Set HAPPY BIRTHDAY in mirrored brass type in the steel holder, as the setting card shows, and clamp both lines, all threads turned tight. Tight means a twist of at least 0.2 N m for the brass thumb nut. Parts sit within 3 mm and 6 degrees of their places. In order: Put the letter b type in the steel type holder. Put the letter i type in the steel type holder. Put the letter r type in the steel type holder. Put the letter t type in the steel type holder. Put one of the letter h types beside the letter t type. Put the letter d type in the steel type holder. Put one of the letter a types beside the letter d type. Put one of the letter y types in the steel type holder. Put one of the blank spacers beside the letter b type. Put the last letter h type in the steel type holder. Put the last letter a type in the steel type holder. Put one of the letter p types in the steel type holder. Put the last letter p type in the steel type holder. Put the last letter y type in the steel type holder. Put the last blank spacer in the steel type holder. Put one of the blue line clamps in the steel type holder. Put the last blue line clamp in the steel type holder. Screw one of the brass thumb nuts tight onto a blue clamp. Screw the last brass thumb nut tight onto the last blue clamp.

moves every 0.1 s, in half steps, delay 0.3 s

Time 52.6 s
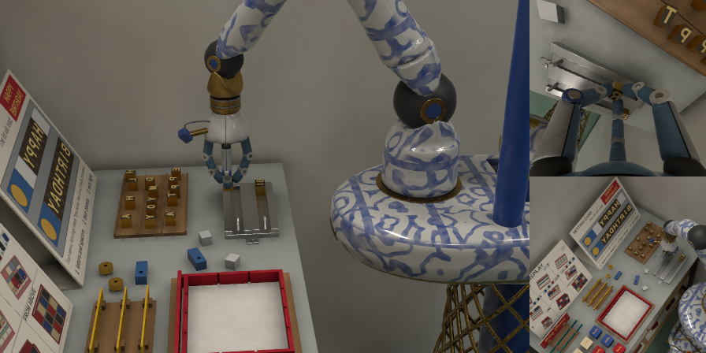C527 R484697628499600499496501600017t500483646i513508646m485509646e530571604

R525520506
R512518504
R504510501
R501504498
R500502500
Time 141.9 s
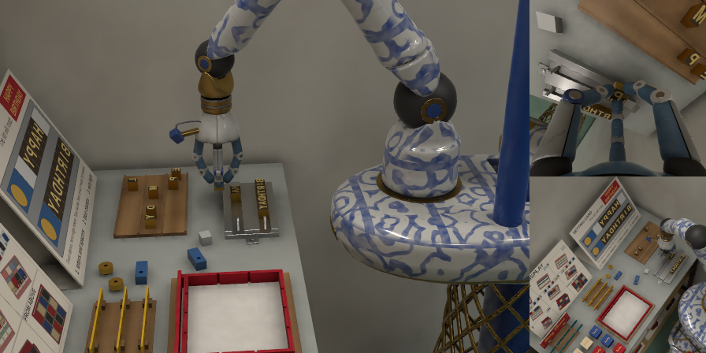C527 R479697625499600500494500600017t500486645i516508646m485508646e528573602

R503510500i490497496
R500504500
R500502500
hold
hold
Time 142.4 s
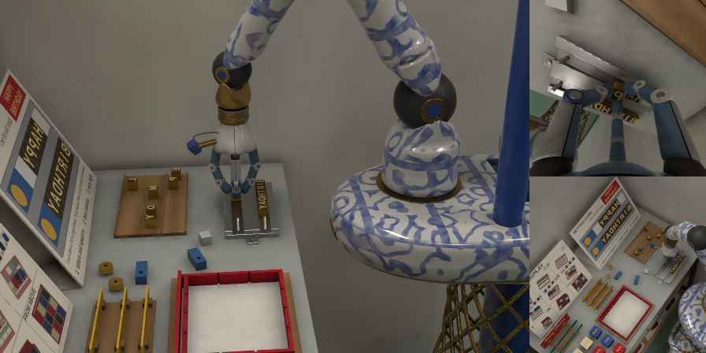C527 R483701623500600500494500600017t500485646i516508646m485508647e527573602

R500506500500502500500
R500512497
R500514497500502500500
R500512500
R500510500
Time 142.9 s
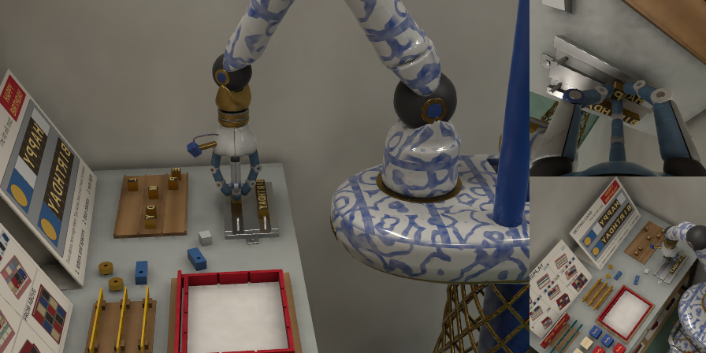C527 R483703623500600500495500600017t500485646i516508646m485508647e526574602

R498508499t500502499i492497497m507498497
R500504500t500501500i497499499m502499499
Rt500499500i501500500m499500500
Rt500499500i501501500m499501500
Rt500498500i502501500m499501500
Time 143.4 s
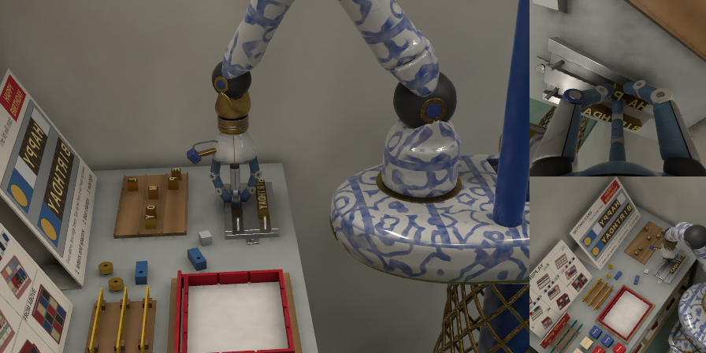C527 R483705623500600500496500600018t500485646i516508647m485508647e524575602

Rt500497500i502502500m498502500
Rt500495500i504503500m496503500
R499500502t500495500i504504500m495504500
Rt500496500i504503500m497502500
Ri502502500m499501500
Ri500501500
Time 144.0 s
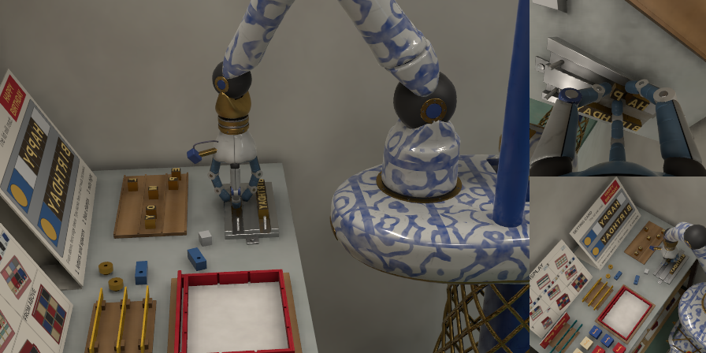C527 R483705623500600500496500600028t500479646i521511646m481511647e524575602

Ri499500500
R500498503
R500498510500498500500
R499498514i499499500
R499500514
R499500514500498500500
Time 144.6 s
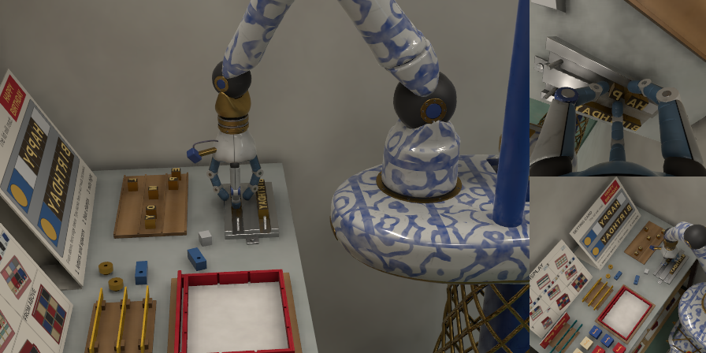C527 R483705625500600500495500600032t500477646i521513646m480512646e524575603

R499500514
R501500513
R500498507
hold
hold
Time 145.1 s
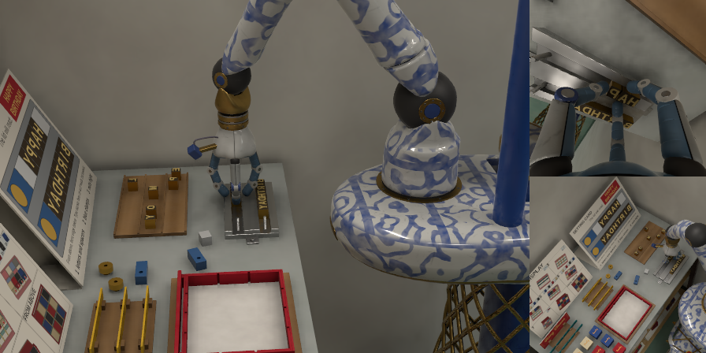C527 R482705628500600499494501600031t500477646i521512646m480512646e523575605

hold
R501496496t500501500
R500492493
R499480494
R494468501t500502500i498499500m502499500
R480464510t500502499i497498499m503498499
R462466522500502500500t500505498i493496497m508496497
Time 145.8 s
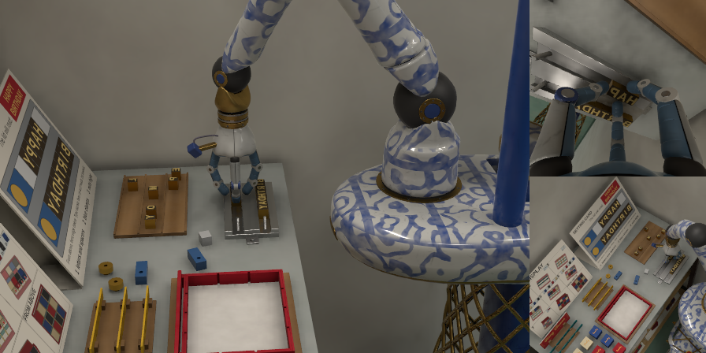C527 R482703627500600500494500600031t500477646i521512646m480512646e525574604

R439480533500506500500t500501500i499500500m501500500
R422496543500508500500t500503500i497498499m503498499
R415504547500508500500t500498502i503501502m497502502
R417502546500506500500t500498501
R428502539502506501500
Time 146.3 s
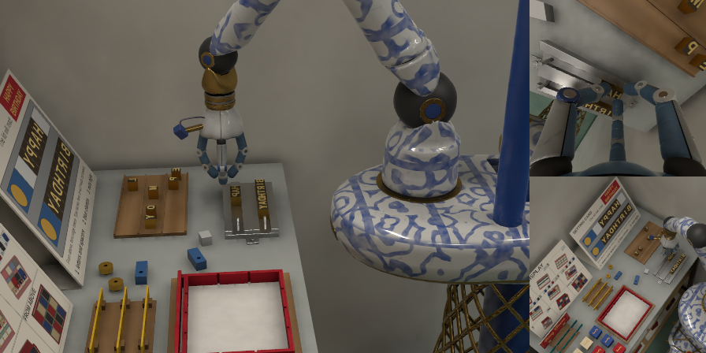C527 R469696634500600499498501600022t500480646i517510645m484509645e521577606

R439504533
R455508525500504503500
R471510516
R484510508
R495510504
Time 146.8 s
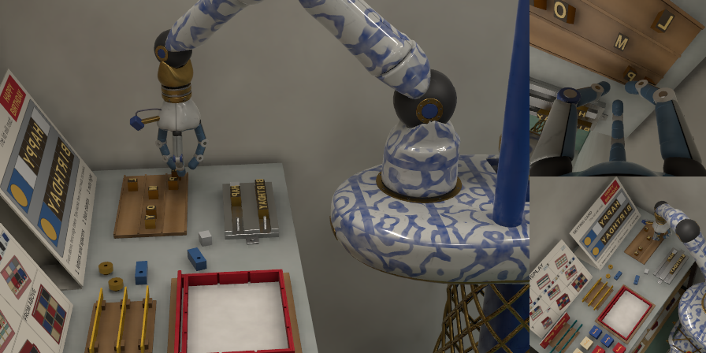C527 R451698644501600499503501600027t500479647i519510647m482511647e508589610

hold
R500502500
R501500498500500500500
hold
hold
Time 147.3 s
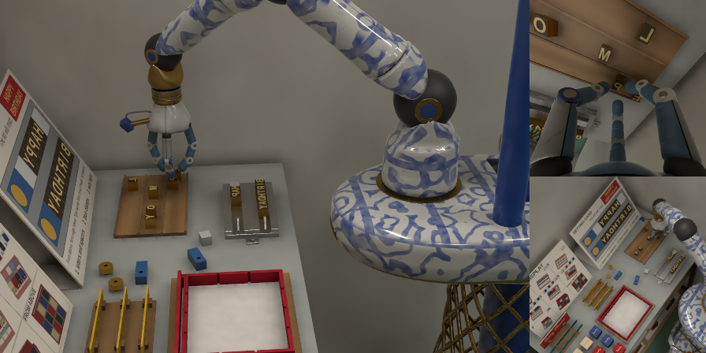C527 R449700645500600499504501600027t500478647i519510647m482511647e506591611

R500510500500502500500
R500518500
R500520500500502500500
R502520501
R502518501
R500514500
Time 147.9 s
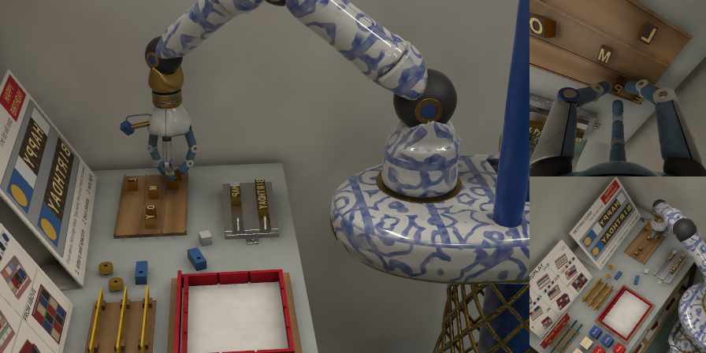C527 R449702645500600499505501600027t500478647i519510647m482511647e505592611

hold
hold
Rt500503500i497499500m503498500
Rt500505500i495498500m505497500
Rt500505500
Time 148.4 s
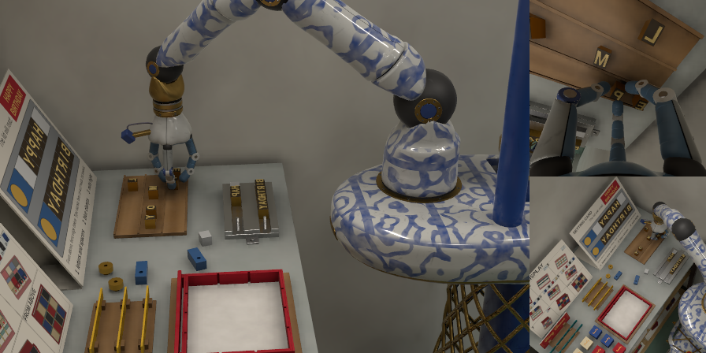C527 R449706645500600499505501600027t500479647i519510647m482511647e504593612

Rt500505500i499500500m501500500
Rt500505500m500500499
Rt500501499i496498498m504498498
Rt500503498i491495496m509495496
Rt500506496i488493494m513493494
Rt500509496i487493494m514493494
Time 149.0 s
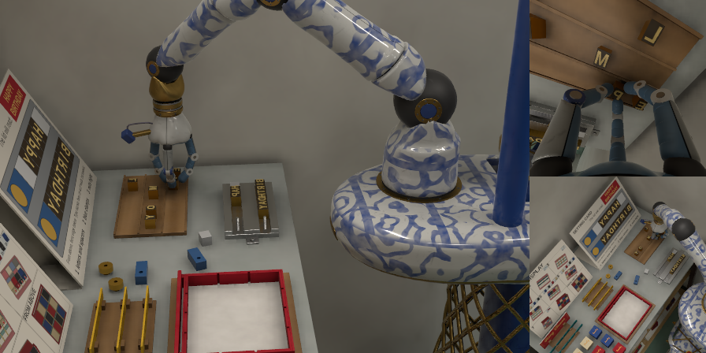C527 R449706645500600499505501600020t500485647i517510647m484509647e504593611

Rm513494494
hold
hold
R501484498
R504468498
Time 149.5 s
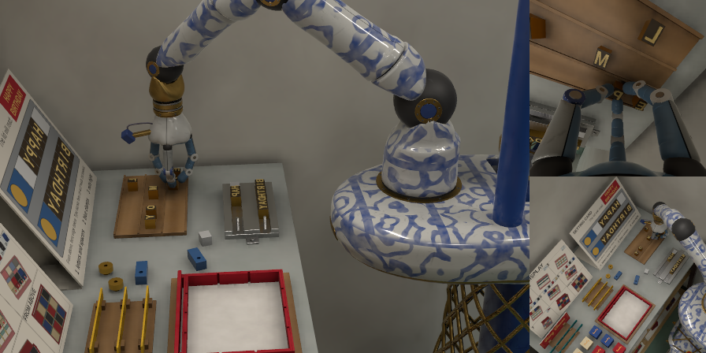C527 R449706645500600499505501600017t500485646i516508647m485508647e504593612

R512456494
R521454485
R539470469500496500500
R558488453500494500500
R569498446498494499500i486495494
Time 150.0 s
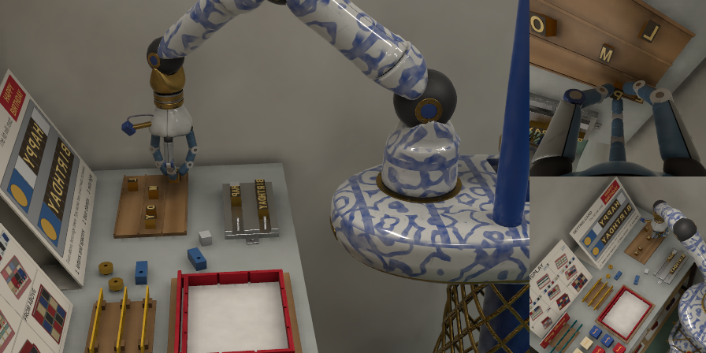C527 R451697644500600500505501600017t500485646i516508647m485508647e509588610

R575502443500492497500
R576502442500492497500
R572502444498494499500
R561504453498494499500
R550508462
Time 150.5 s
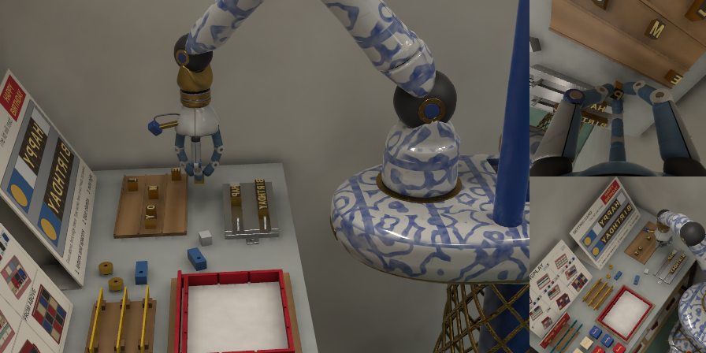C527 R470696629500600500498500600017t500485646i516509647m485508647e522576603

R534514473501498498500
R519518484501498498500
R509516491
R502510497498500499500
R500506500
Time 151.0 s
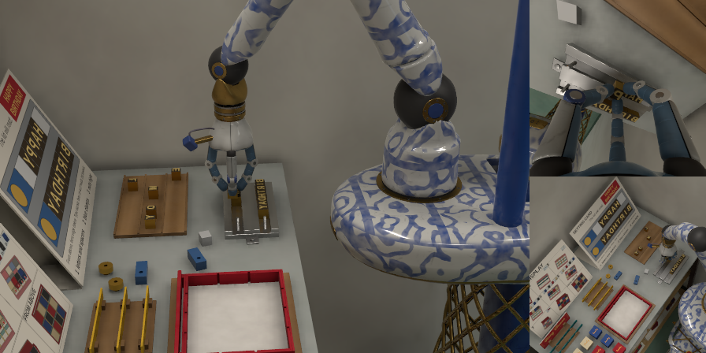C527 R482699620500600500494500600017t500485646i516509647m485508647e529572600

hold
hold
hold
R502506501500498500500t500507497m513495494
R503514502500496500500
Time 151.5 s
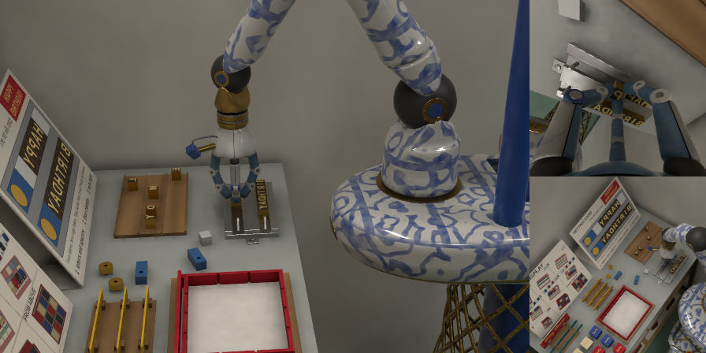C527 R483701619500600499495501600017t500485646i516509647m485508647e528573600

R502514501
R500510500
R500510500
R500510500
R500506500
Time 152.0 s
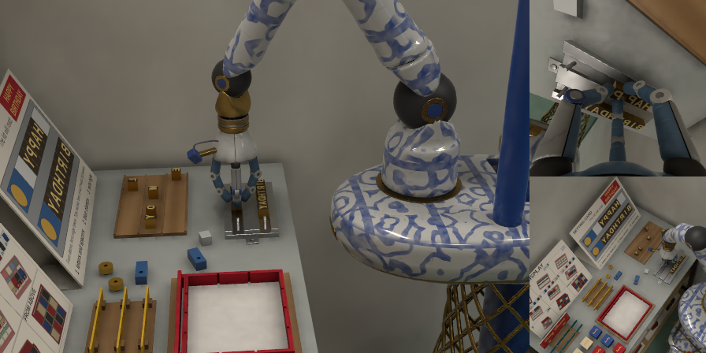C527 R483704620500600499493501600017t500485646i516509647m485508647e526574601

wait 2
Rt500504498i493498497m507498497
R502502501t500500501i499500500m501500500
R500502503t500499500i501500500m499500500
Rt500498500i501501500m499501500
Rt500498499i502501500m498501500
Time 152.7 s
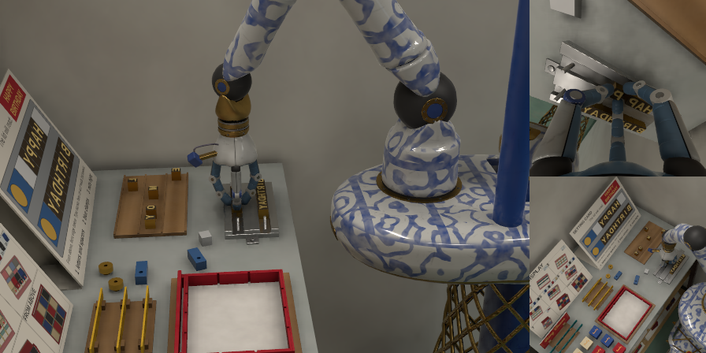C527 R483705620500600499493501600019t500484647i517509647m485509647e525575601

Rt500498499i503502500m498502500
Rt500494500i505504500m495504500
Ri505504500m494504500
Ri505504500m494504500
Ri504503500
hold
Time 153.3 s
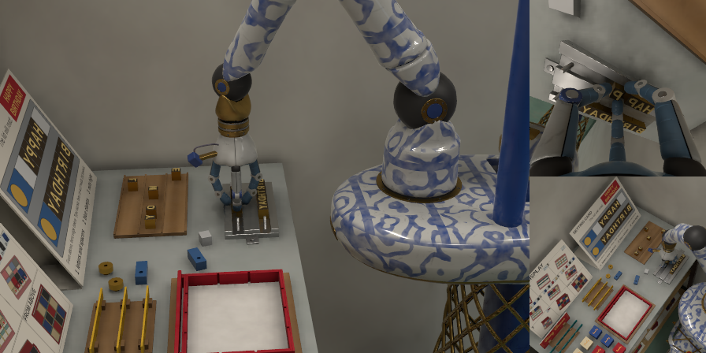C527 R483705620500600499493501600029t500478646i520511646m481511646e524575601

R500498503
R501498506i500501501
R499498509i498499500m502499500
R496498512500502500500i497498500
R498500513
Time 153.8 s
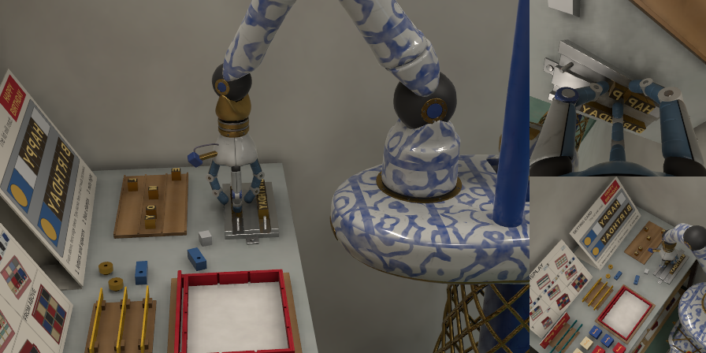C527 R483705620500600499493501600035t500477647i524514646m477513646e525575601

R499500512
R499498512i499499500
R499498512
hold
hold
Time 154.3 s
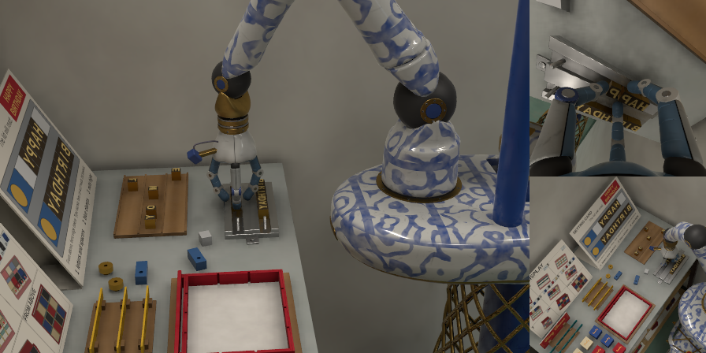C527 R483705624501600499494501600032t500477647i521512646m479512646e524575603

hold
R501498496
R500492493
R500482493
R496472495t500502500i498499500m502499500
R483464493t500503499i497498499m503498499
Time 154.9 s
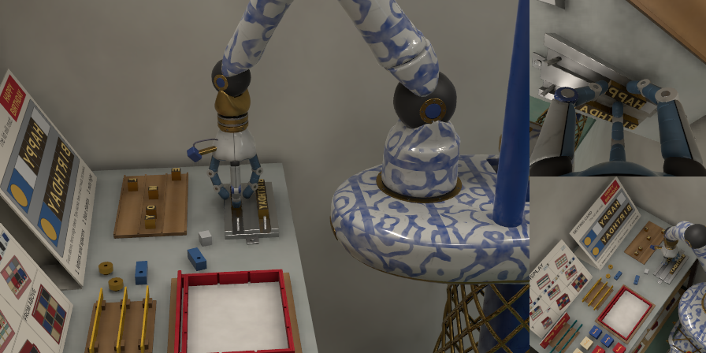C527 R483705624500600499494501600032t500476647i520512646m479512646e525575603

R468464487t500506498i493496497m507496497
R448478477t500501500i499500500m501500500
R426494469t500503499i497498499m503498499
R414502465t500498501i503502502m498501502
R411502463t500498501
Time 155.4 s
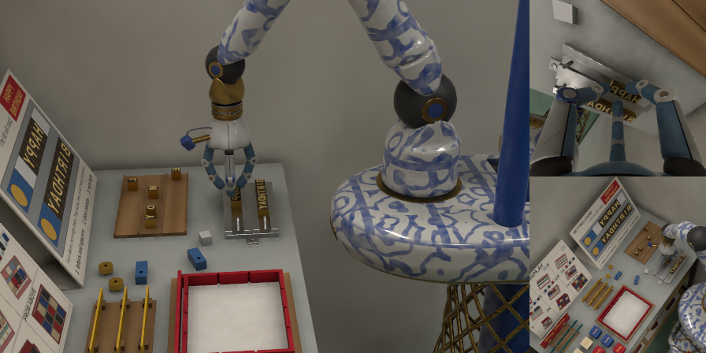C527 R475696620500600499494501600022t500481645i516509645m484510645e527574600

R415502464
R420502464500500503500
R428502470
R440502477
R458506482
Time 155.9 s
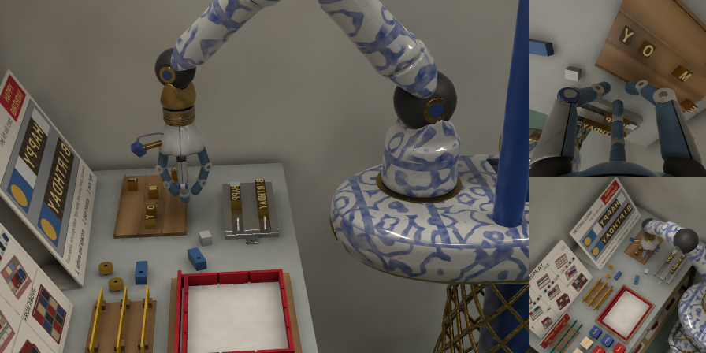C527 R452697610501600500494500600026t500479647i518511647m482511647e514584594

R472510487
R485510494
R496510499
hold
R500502500
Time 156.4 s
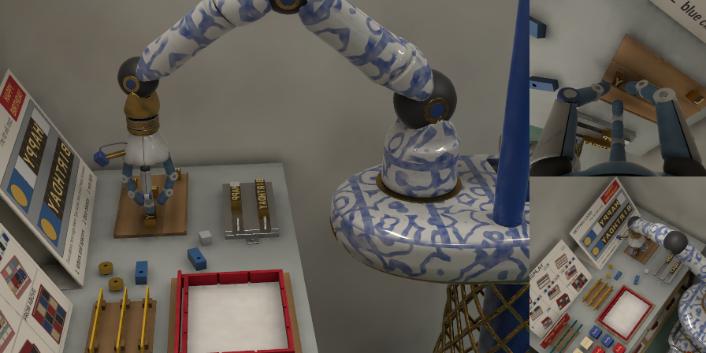C527 R441699605501600500494500600027t500479647i519511647m482511647e507591592

hold
hold
hold
R502510501
R504520501
R503520500
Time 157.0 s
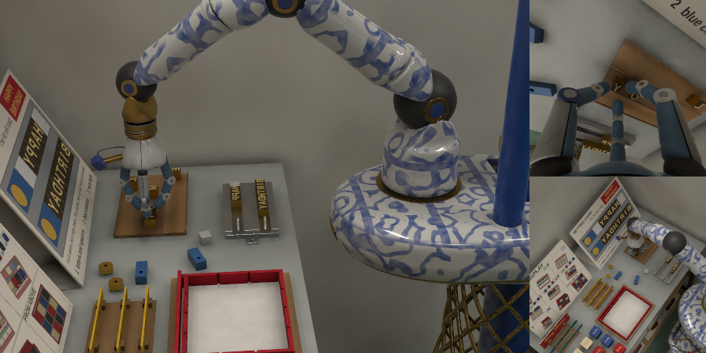C527 R441700605500600499494501600027t500479647i519511647m482511647e507591592

R502518501
R500516500
R500514500
hold
R500502500
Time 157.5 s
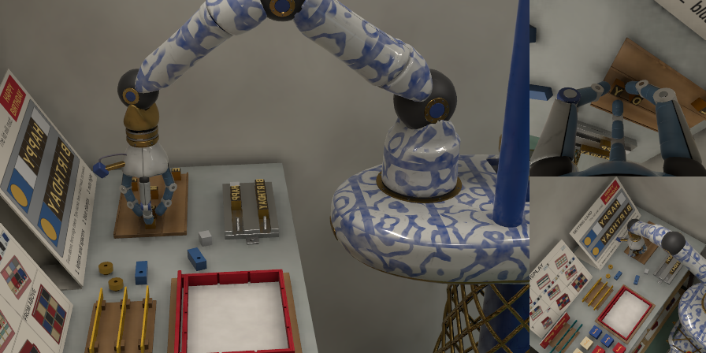C527 R441705606500600499494501600027t500479647i519511647m482511647e505593592

Rt500503500i498498500m502499500
Rt500505500i496497500m504497500
Rt500505500
Rt500505500i495498500m505497500
Ri500501500m500500499
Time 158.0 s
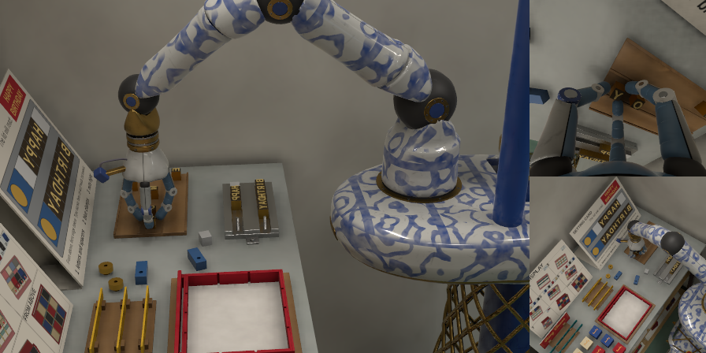C527 R441706606500600499494501600021t500482647i517509647m484509647e505594592

Rt500503498i495498497m505497497
Rt500506497i490495495m510495495
Rt500508495i487492493m513493493
Rt500508496i488493494m512494494
hold
hold
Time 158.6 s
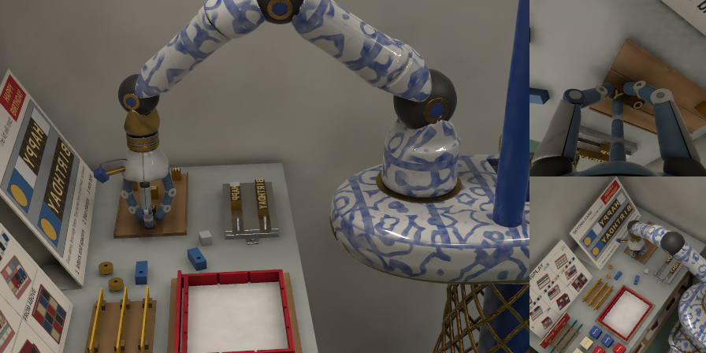C527 R441706606500600499494501600018t500484646i515509646m485508646e505594592

R503484500
R504468501
R512456504e522476494
R525454506
R549468511
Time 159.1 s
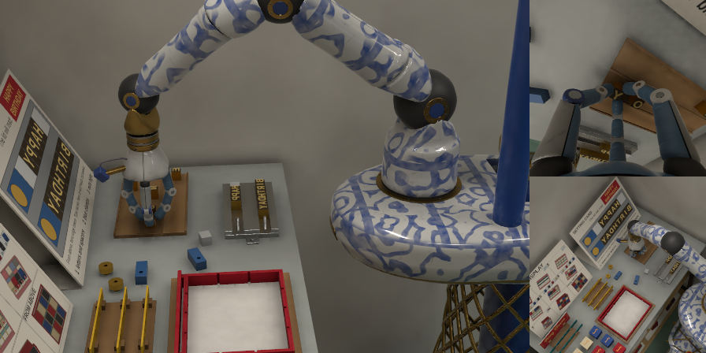C527 R442703606500600499494501600017t500485646i515508646m485508646e506592592

R570488519
R585498522
R594502521
R594502521
R589502520
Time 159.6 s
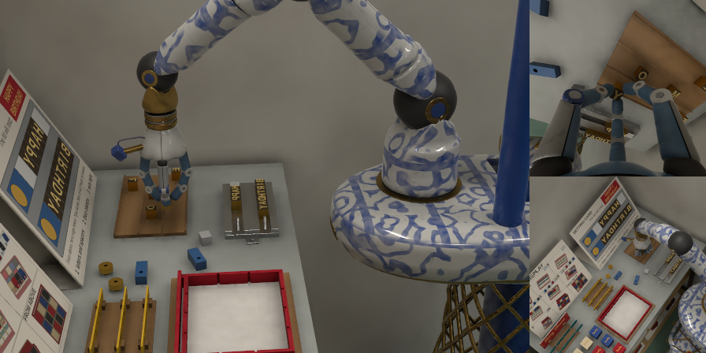C527 R457696610499600500494500600017t500485646i515508646m485508646e518580593

R578504519
R563508516
R542514510
R525518506
R512516504
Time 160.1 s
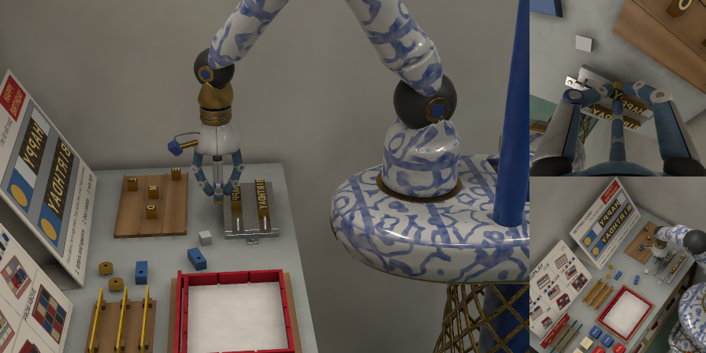C527 R478697614499600500494500600017t500485646i515508646m485508646e530572597

R504510501
R500506500
hold
hold
hold
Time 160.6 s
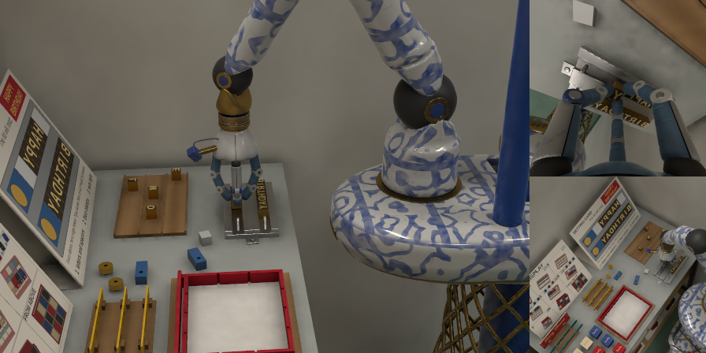C527 R483701616500600500494500600017t500485646i515508646m485508646e529573598

R498506499500502500500
R497514498
R498514499
R500512500
R500510500
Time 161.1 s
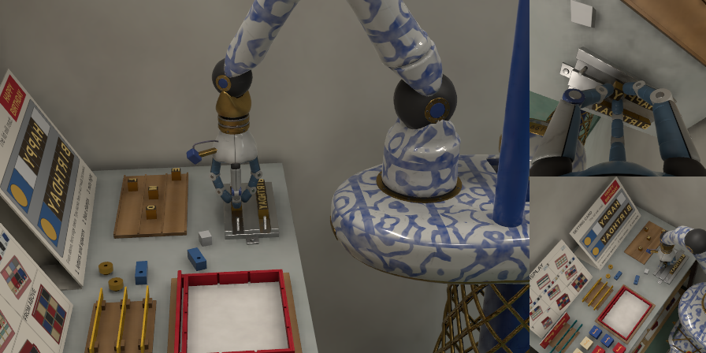C527 R483703615500600500495500600017t500485646i515508646m485508646e527573598

R498510499t500505498i491496496m509496496
R500506500t500502499i497499499m503499499
Rt500499500i501500500m499500500
R499500502t500499500i501501500m499501500
Rt500498500i502501500m498501500
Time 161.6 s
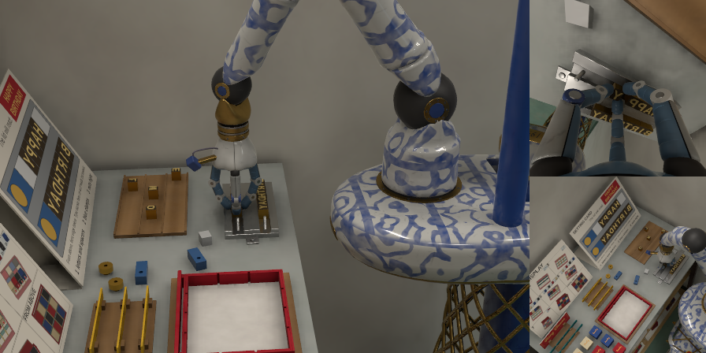C527 R483705615500600500495500600018t500484646i515508646m485508646e525575598

Rt500498500
Rt500495500i504503500m496503500
Rt500495500i504503500m496503500
Rm496504500
Rm497503500
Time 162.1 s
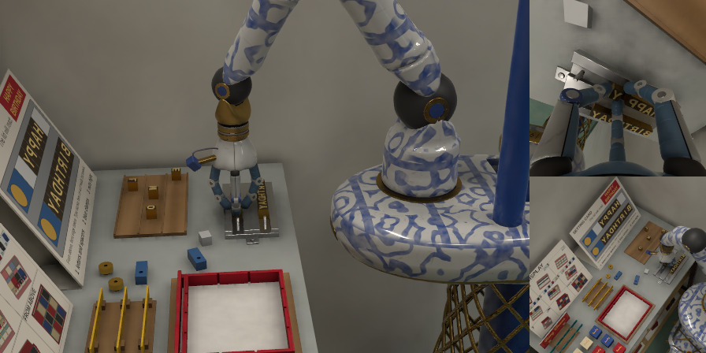C527 R483705615500600500495500600024t500481646i518509646m482509646e525575598

Rm499501500
hold
R500498503m501499500
R500498510
R501498513
R499498514
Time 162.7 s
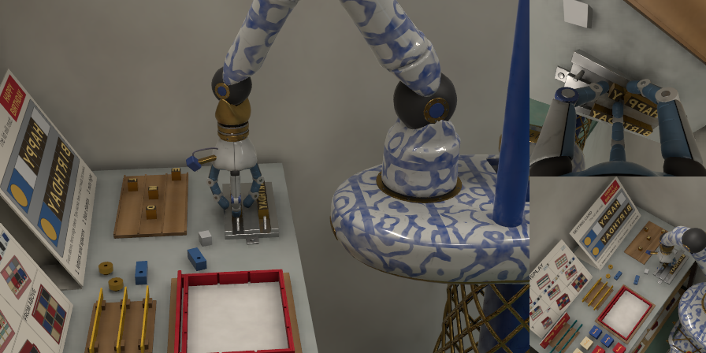C527 R483705616500600500494500600032t500477646i521512646m479513646e525575598

R499498514i499500500
R498500513
R499500512
R500500507
hold
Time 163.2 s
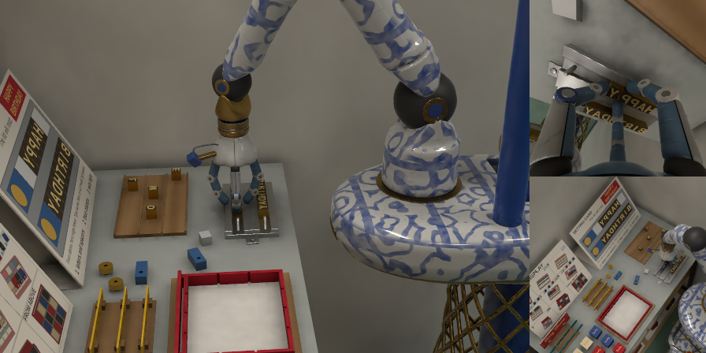C527 R483705619500600500494500600031t500477646i520512646m479512646e525575600

hold
R501496496
R500490493
R500478493
R495470489t500499500i502501500m499500500
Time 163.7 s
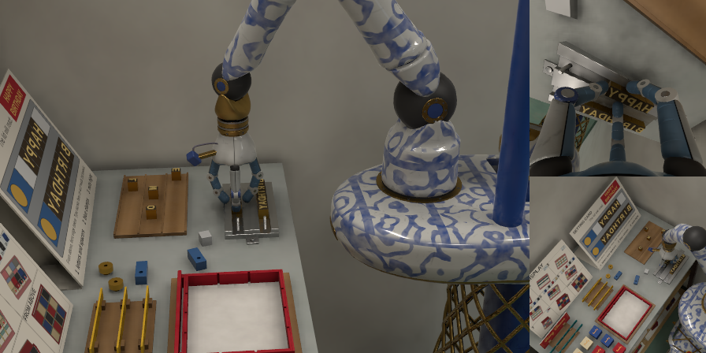C527 R483704620500600500494500600031t500476647i520512646m479512646e525575600

R484472471498492499500
R472480450498484499500
R462492433500478500500t500499500
R459500424500474500500
R461504428500476500500
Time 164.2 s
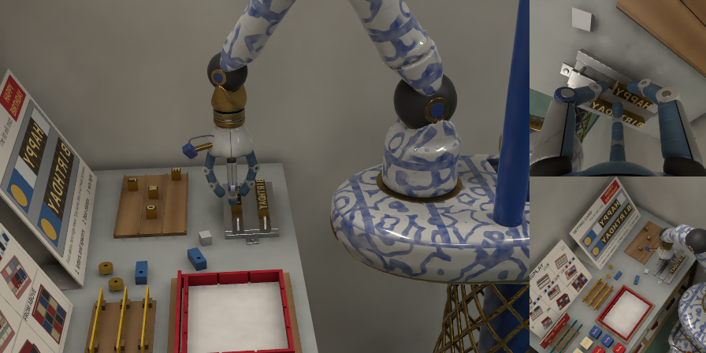C527 R478698611500600499486501599034t500475647i522513646m479512646e529573597

R466504438500480500500
R475508455499486502500
R484514471499490502500
R492514484
R498510496
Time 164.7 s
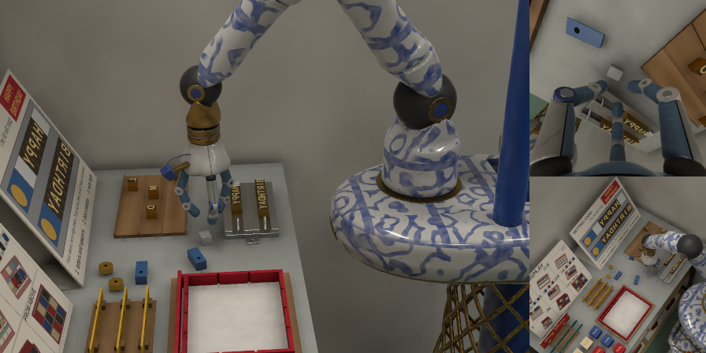C527 R469700595501600500468500595034t500475647i522513646m479512646e524577590

hold
R500502500
hold
hold
hold
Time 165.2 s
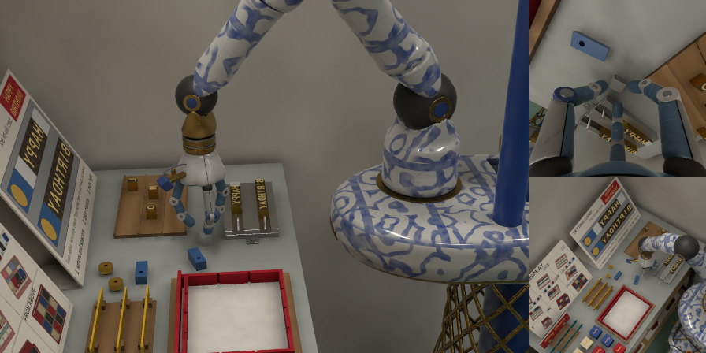C527 R468702593500600499467501594034t500475647i522513646m479512646e522578589

R500508500
R500518500
R500520500
R500520500
R500516500
R500512500
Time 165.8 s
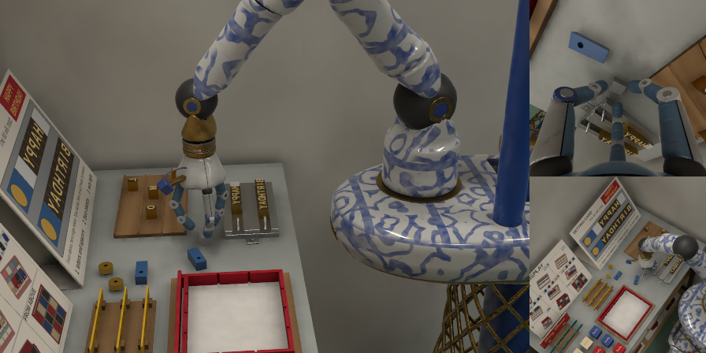C527 R468705593500600499467501594034t500475647i522513646m479512646e520580588

R502508501
hold
hold
Rt500503500i498499500m502499500
Rt500505500i496498500m504498500
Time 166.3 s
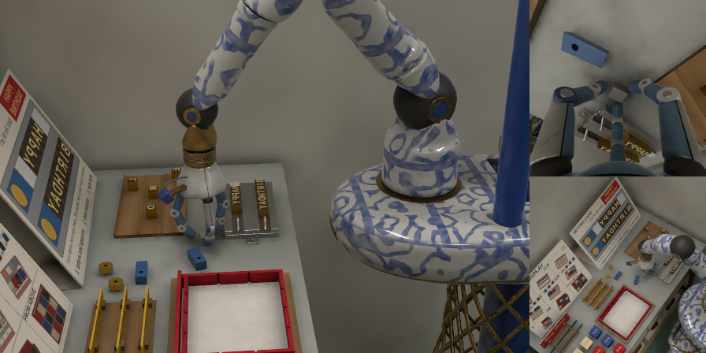C527 R469708593500600499467501594034t500475647i522513646m479512646e518581588

Rt500505500
Rt500505500i496498500m504498500
Rt500505500i496498500m504498500
Rt500505500i496498500
Rt500501500i500499500m501500500
Rt500503498i496497498m504498498
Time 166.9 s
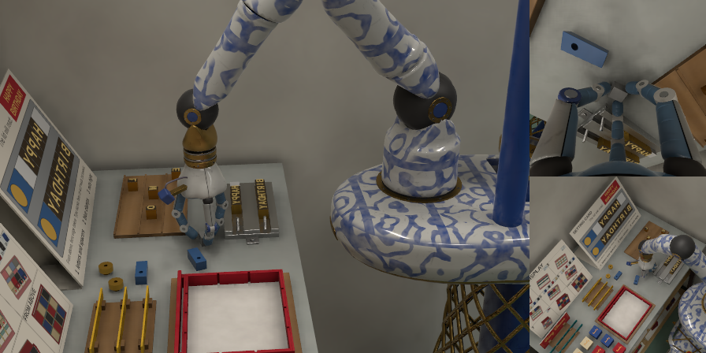C527 R469708593500600499467501594023t500482647i517510646m483510646e519581588

Rt500506497i492495496m509495496
Rt500508496i489494494m511493494
Ri489495495
hold
Rm511497495
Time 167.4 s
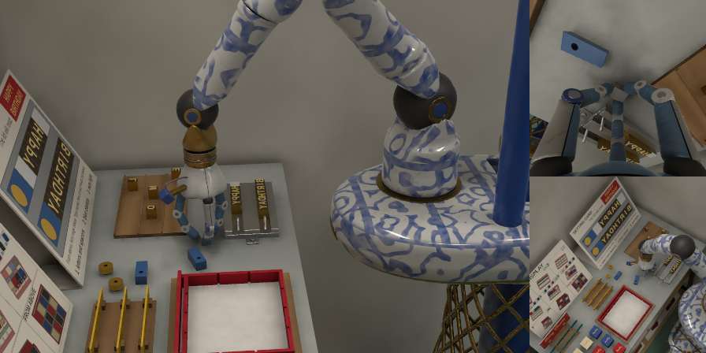C527 R469708593500600499467501594019t500484646i516509646m484509646e519581588

Rt500504498i490497495
hold
R500496500i489498495
R500486500
R502472501
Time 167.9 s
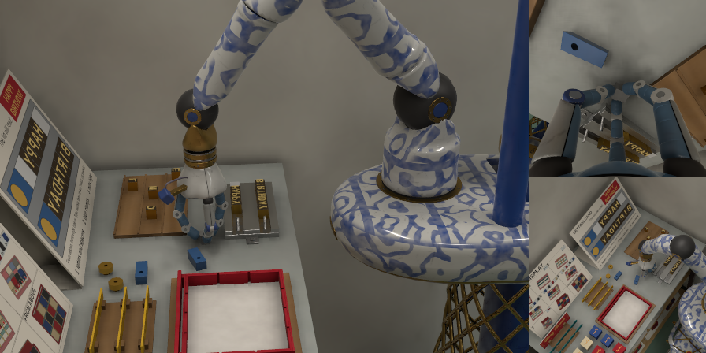C527 R469708593500600499467501594016t500486645i516508645m484507645e519581588

R502458504t500503499m512498495
R505450506
R518460520500508500500
R530474537500518500500
R539488548501524498500i488498495
